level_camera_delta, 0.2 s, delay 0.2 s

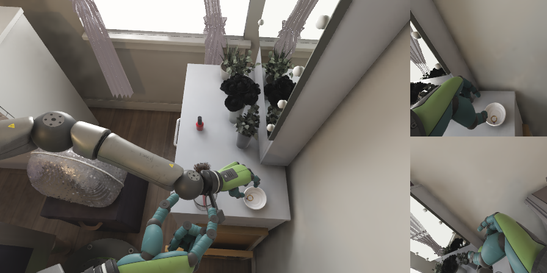R -15 396 89, 33 27 90, 94 1 -35, 34, tips 15 13 124, 15 80 125, 6 44 74, -10 40 66, -21 39 59. L 142 698 212, 44 90 -6, -79 35 -51, 21, tips 15 -22 124, 15 -72 125, 7 -44 75, -10 -40 66, -22 -39 60. Camera 824, 1 87 49, 100 -2 0

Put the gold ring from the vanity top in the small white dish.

R500500500t500500500i500500500m500500500r500500500l499500500 L460434494500500500501t500500500i500500500r500500500l500500500
